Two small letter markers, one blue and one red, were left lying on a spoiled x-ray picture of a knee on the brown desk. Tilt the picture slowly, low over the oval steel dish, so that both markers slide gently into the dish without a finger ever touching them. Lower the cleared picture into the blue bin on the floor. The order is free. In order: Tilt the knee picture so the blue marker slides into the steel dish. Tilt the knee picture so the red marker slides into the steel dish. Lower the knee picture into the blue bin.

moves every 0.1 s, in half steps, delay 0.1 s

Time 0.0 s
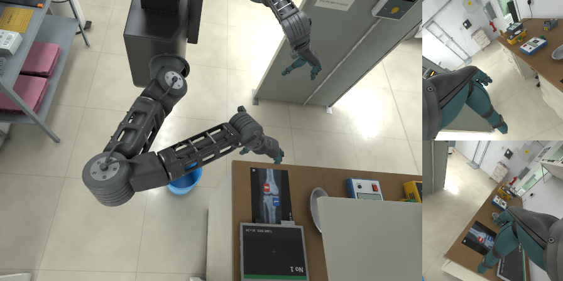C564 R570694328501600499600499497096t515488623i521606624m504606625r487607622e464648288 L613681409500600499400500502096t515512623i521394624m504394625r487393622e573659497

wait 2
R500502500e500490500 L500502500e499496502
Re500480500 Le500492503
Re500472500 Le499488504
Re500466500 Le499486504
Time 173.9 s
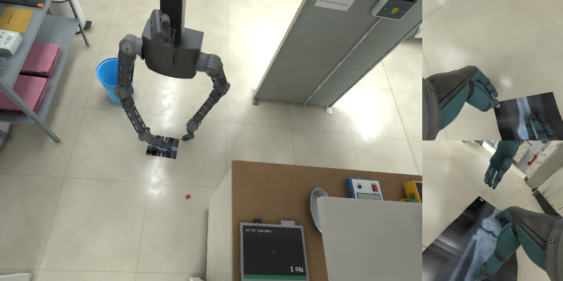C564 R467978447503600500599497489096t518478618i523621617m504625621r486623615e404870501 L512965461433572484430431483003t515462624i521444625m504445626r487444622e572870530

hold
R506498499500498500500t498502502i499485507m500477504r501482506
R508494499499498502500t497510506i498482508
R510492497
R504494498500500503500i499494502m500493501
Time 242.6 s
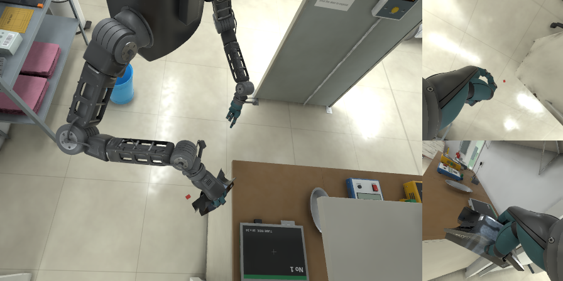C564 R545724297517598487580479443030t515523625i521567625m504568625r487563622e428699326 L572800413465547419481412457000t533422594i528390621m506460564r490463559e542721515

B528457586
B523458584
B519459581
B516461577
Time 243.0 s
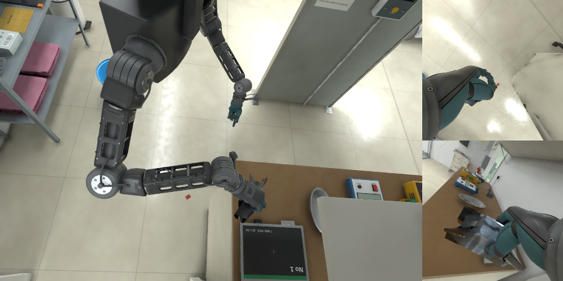C564 R577724296520598492591479464030t515523625i521567625m504568625r487563622e456699296 L575800416485547413492412454000t533422594i528390621m506460564r490463559e522721507

B513464573
B510467569
B507470563
B504473557
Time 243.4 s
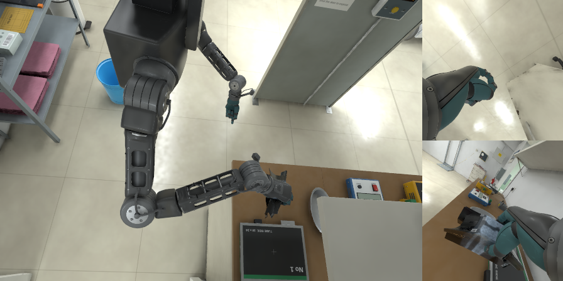C564 R599724303521598496596479483030t515523625i521567625m504568625r487563622e481699279 L574800420503547412501412453000t533422594i528390621m506460564r490463559e503721499

B503477551
B502481545
B501484538
B500487530
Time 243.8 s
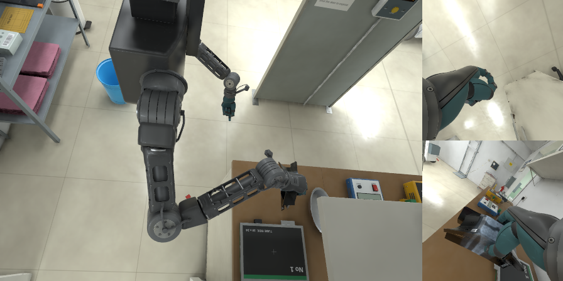C564 R611724311521598499598479496030t515523625i521567625m504568625r487563622e497699272 L571800424515547413507412454000t533422594i528390621m506460564r490463559e490721493

B500490523
B500494515
B500497508
hold
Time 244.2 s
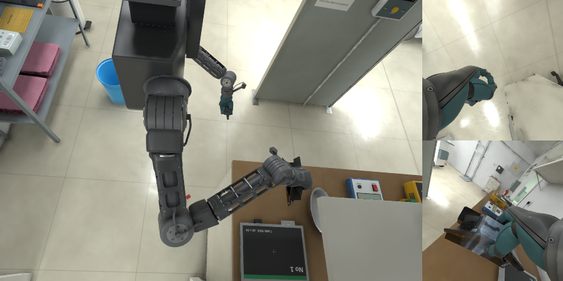C564 R615724315521598500598479501030t515523625i521567625m504568625r487563622e503699270 L569800425519547414510412454000t533422594i528390621m506460564r490463559e486721490

hold
hold
R504500498
R508500496t499507499r500500501
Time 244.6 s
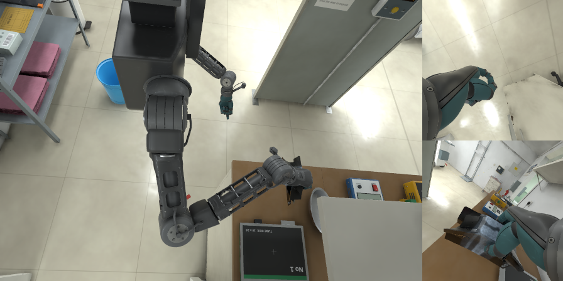C564 R615724315521598500598479501030t515523625i521567625m504568625r487563622e503699270 L569800425519547414510412454000t533422594i528390621m506460564r490463559e486721490

R516498492
R524496485
R533496480498500499500
R540496477
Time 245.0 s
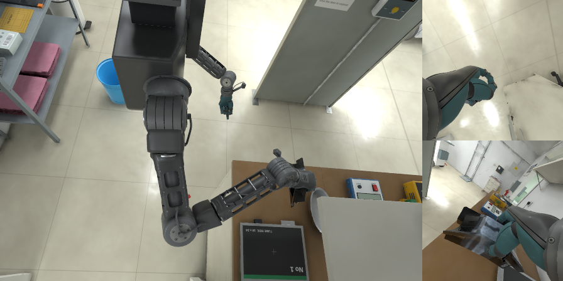C564 R619724312521598500598479501030t515523625i521567625m504568625r487563623e505699270 L569800425519547414510412454000t533422594i528390621m506460564r490463559e486721490

R545498474498500496500
R550498470496500495500
R550498470495500494500
R552496471495500494500
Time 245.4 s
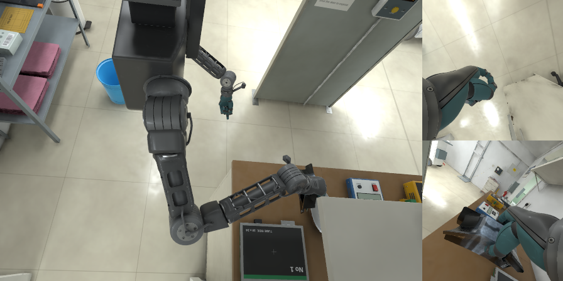C564 R630723306524597497597476501030t515523625i521567625m504568625r487563623e512699272 L569800425519547414510412454000t533422594i528390621m506460564r490463559e486721490

R550500470493500492500
R550502470491500488500
R550504470490498487500
R549506472488498486500
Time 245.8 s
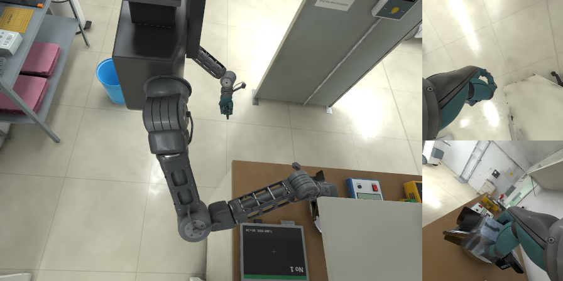C564 R639723300530595493595470503030t515523625i521567625m504568625r487563623e516699274 L569800425519547414510412454000t533422594i528390621m506460564r490463559e486721490

R549508472485500484500
R548514473484500481500
R544524475484500481500t501508499
R537530478486500482500
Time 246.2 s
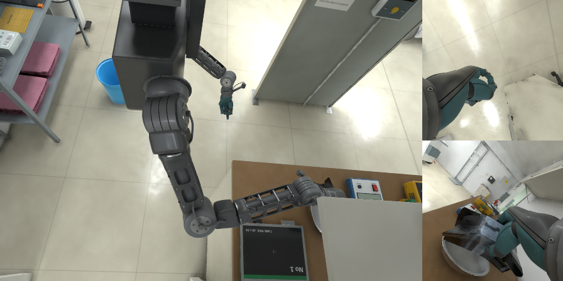C564 R651726293542589482591459508030t515523625i521567625m504568625r487563623e521701278 L569800425519547414510412454000t533422594i528390621m506460564r490463559e486721490

R525538484490500487500t501508498
R517540490
R509540494
R505534496
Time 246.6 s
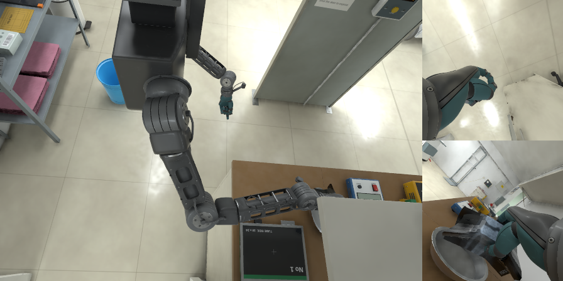C564 R655734291547586478588454510030t515523624i521567625m504568625r487563623e522704282 L569800425519547414510412454000t533422594i528390621m506460564r490463559e486721490

R501532498
R500528500
R502522501
R500516500
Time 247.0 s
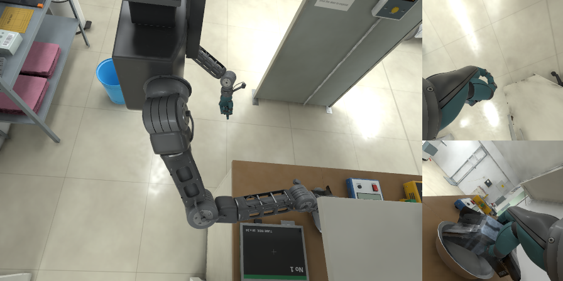C564 R655740290547586478588454510030t515523624i521567625m504568625r487563623e522706284 L569800425519547414510412454000t533422594i528390621m506460564r490463559e486721490

R501510498
R500506500
R500502500
hold
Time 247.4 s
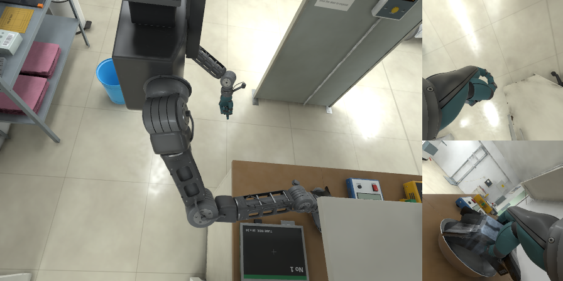C564 R655741290547586478588454510030t515523624i521567625m504568625r487563623e522706284 L569800425519547414510412454000t533422594i528390621m506460564r490463559e486721490

hold
Rt499505499i500497500m500498500
Rt500502500i500499500m500499500
Rt500499500i500501500m500501500r500501500
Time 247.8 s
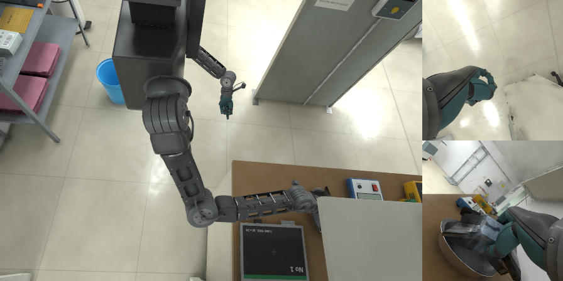C564 R655741290547586478588454510030t515523624i521567626m504568626r487563623e522706284 L569800425519547414510412454000t533422594i528390621m506460564r490463559e486721490

Rt500497500i500503500m500503500r500504500
Rt500496500i500504500m500504500r500505500
hold
hold
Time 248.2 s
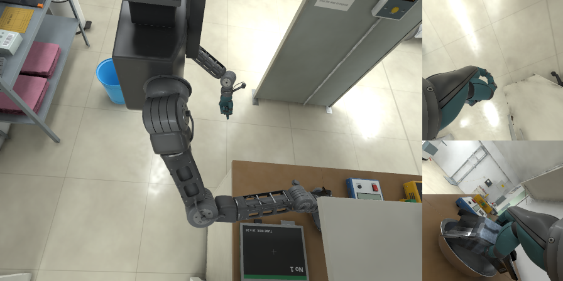C564 R655741290547586478588454510037t515519624i521571626m504571626r487567623e522706284 L569800425519547414510412454000t533422594i528390621m506460564r490463559e486721490

hold
hold
hold
Rt500502500i500502500m500501500r500505499
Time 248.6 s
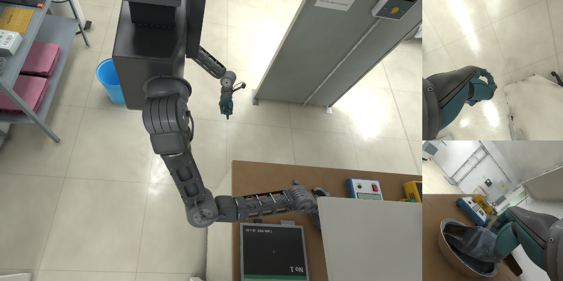C564 R655741290547586478588454510039t515518624i521572626m504572626r487568623e522706284 L569800425519547414510412454000t533422594i528390621m506460564r490463559e486721490

Rr500507499
hold
hold
hold
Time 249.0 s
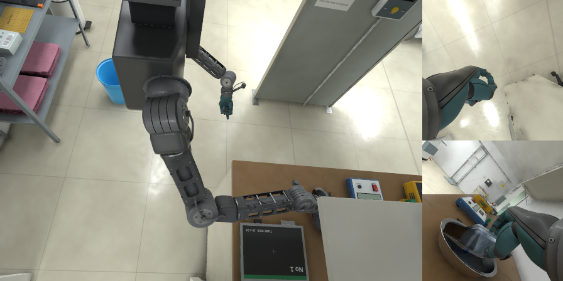C564 R655741290547586478588454510039t515520624i521574626m504573626r487575622e522706284 L569800425519547414510412454000t533422594i528390621m506460564r490463559e486721490

L500502500
Re502502494 L500508500e500508500
R500498500e502508491 L500516500e500516500
Re500516490 L500522500e500524500
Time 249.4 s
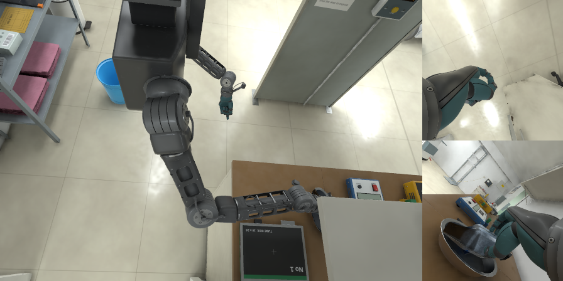C564 R655741290547586478588454510039t515520624i521574626m504573626r487575622e522707283 L569802425519547414510412454000t533422594i528390621m506460564r490463559e486722490

Re500520490 L500526500e500528500
Re501522488 L500532500e500534500
Rr500499500e502524487 L500536500e500538500
Re502528487 L500540500e499540502
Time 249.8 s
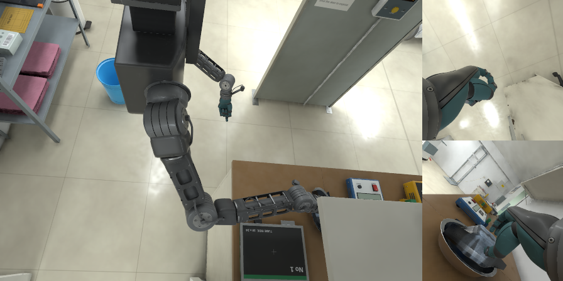C564 R655741290547586478588454510039t515520624i521574626m504573626r487575622e522710282 L569807425519547414510412454000t533422594i528390621m506460564r490463559e486727490

Re504530488 L500542500e500542500
Re504528488 L500544500e500544500
Re505528486 L500544500e500544500
Re506530489 L500544500e500544500
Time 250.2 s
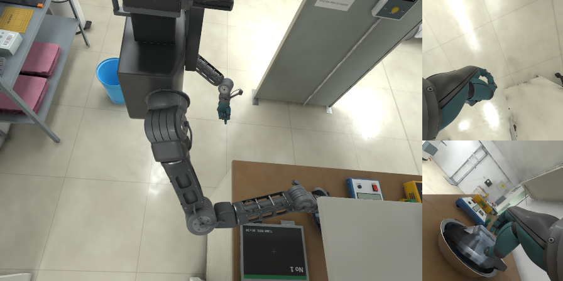C564 R655741290547586478588454510039t515520624i521574626m504573626r487574622e523717279 L569817425519547414510412454000t533422594i528390621m506460564r490463559e486738490

Re506530489 L500542500e500544500
R500500500e506528489 L500538500e499542502
Re506524492 L500534500e499538502
R500502500e505522494 L500530500e500530500
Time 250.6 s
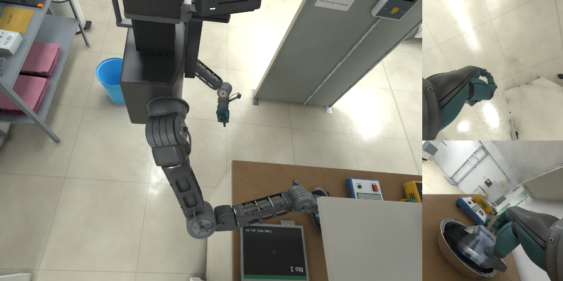C564 R655741290547586478588454510039t515520624i521574626m504573626r487574622e524723277 L569826425519547414510412454000t533422594i528390621m506460564r490463559e486746490

Re504518495 L500526500e500524500
Re504514495 L500520500e500520500
L500514500e500514500
hold
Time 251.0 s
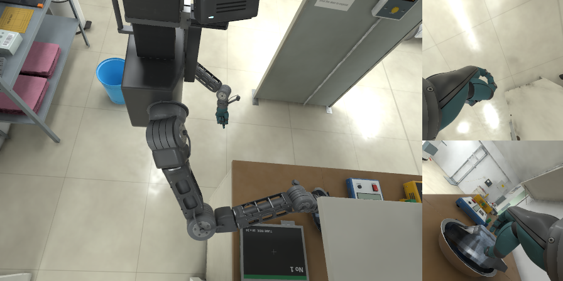C564 R655741290547586478588454510039t515520624i521574626m504573626r487574622e525726276 L569830425519547414510412454000t533422594i528390621m506460564r490463559e486751490

hold
hold
R500498500t500502499i500497499m500498499r500497500 L500502500
R499490502499500502500t500507499i500495499m500497499
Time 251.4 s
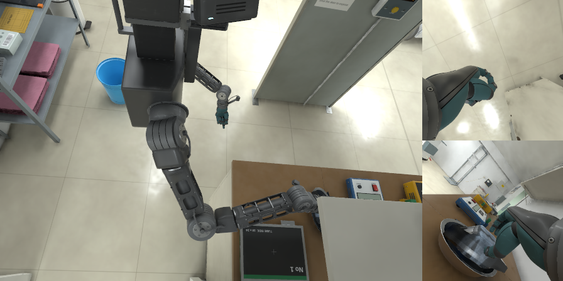C564 R655741290547586478588454510038t515520624i521573626m504573626r487574622e525726276 L569830425519547414510412454000t533422594i528390621m506460564r490463559e486751490

R499476504496500502500t500502500i500498500m500499500
R503466512495502504500t500505500i500497500m500499500
R512460527490506507500t500498500i500501500
R523460540483510512500t500503500i500498500m500498500
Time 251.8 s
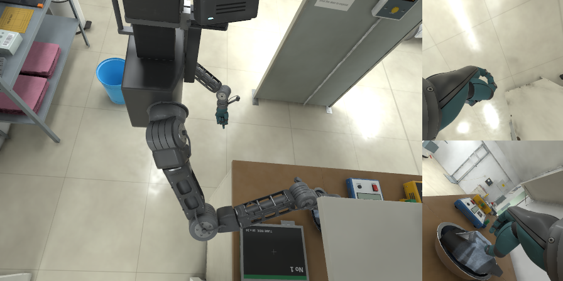C564 R656735293544586474590457510031t515525624i521569625m504571625r487571622e529725277 L569830425519547414510412454000t533422594i528390621m506460564r490463559e486751490

R531470548477512518500t500498500i500501500m500499500
R535482554476514519500
R537494558476514519500
R538504556476514519500
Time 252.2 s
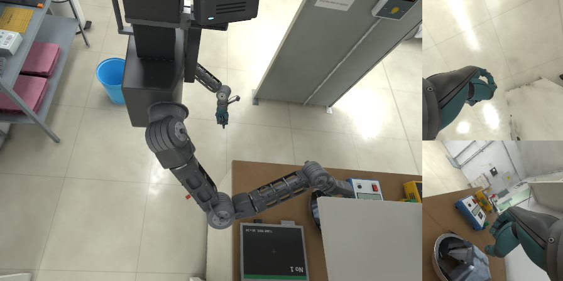C564 R662730302529585457595471507032t515523624i521570625m504570625r487571622e544722289 L569830425519547414510412454000t533422594i528390621m506460564r490463559e486751490

R541514556474514521500
R539524554476514519500
R539532552477514518500
R535542544479512514500
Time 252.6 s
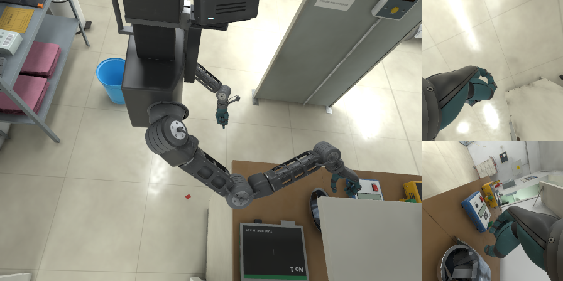C564 R669734311514580442599484502032t515523624i521570625m504570625r487571622e555718301 L569830425519547414510412454000t533422594i528390621m506460564r490463559e486751490

R529546534483510512500
R524548525488506509500
R516542515494504505500
R510536507496502502500
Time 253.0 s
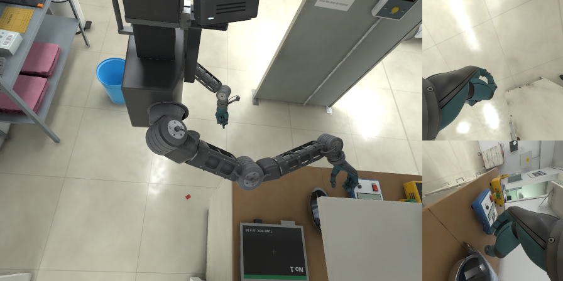C564 R675743318503574433600492496033t515523624i521570625m504570625r487571622e564712319 L569830425519547414510412454000t533422594i528390621m506460564r490463559e486751490

R503526502
R502518501
hold
hold
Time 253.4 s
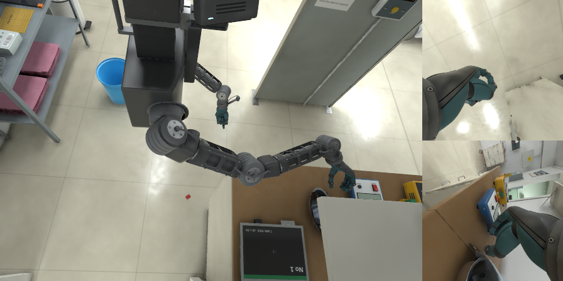C564 R675747318503574432600493496033t515523624i521570625m504570625r487571622e564713321 L569830425519547414510412454000t533422594i528390621m506460564r490463559e486751490

hold
hold
R498504499
R497510500
R498516503500498500500
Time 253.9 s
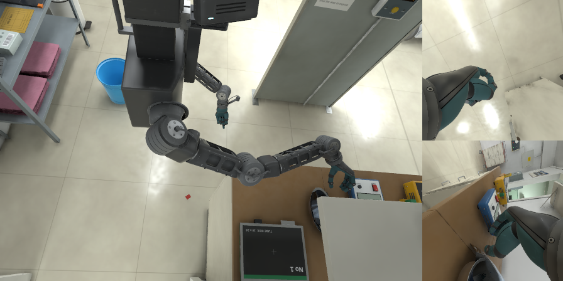C564 R675748318503574432600492496033t515523624i521570625m504570625r487571622e564713321 L569830425519547414510412454000t533422594i528390621m506460564r490463559e486751490

R495522506498496499500
R495526506497492498500
R494528505496490499500
R493530502496488499500
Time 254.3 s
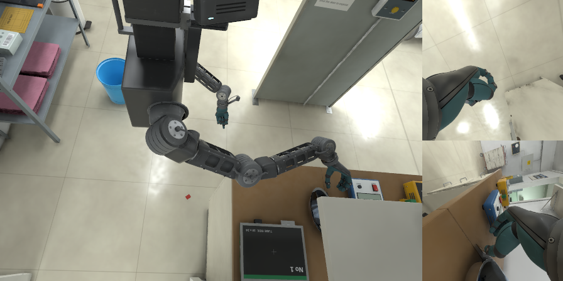C564 R674753319507572431600492501033t515523624i521570625m504570625r487571622e562716320 L569830425519547414510412454000t533422594i528390621m506460564r490463559e486751490

R493528502497488498500
R493530500497486498500
R494526495496488499500 L500500500
R496522485
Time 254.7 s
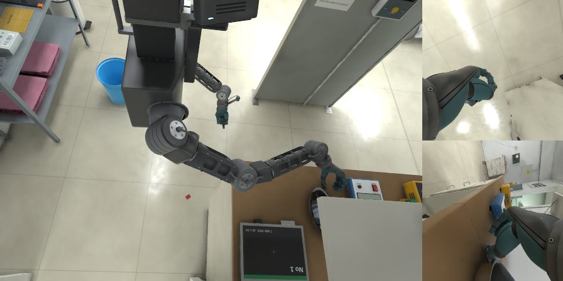C564 R673759319514570430599491510033t515523624i521570625m504570625r487571622e559721316 L569830425519547414510412454000t533422594i528390621m506460564r490463559e486751490

R498514479498498499500
R499508474
R501504476
R503500480
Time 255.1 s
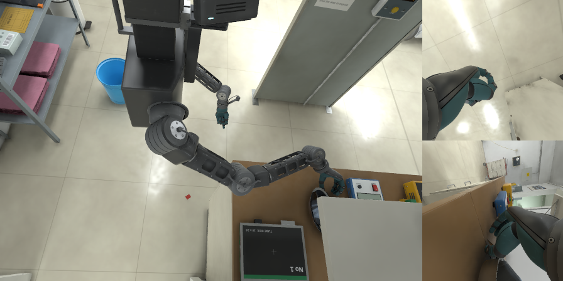C564 R673761315515570430599491511032t515523624i521570625m504570625r487571622e557721313 L569830425519547414510412454000t533422594i528390621m506460564r490463559e486751490

R502500484
R500498487
hold
R501500496t500500501
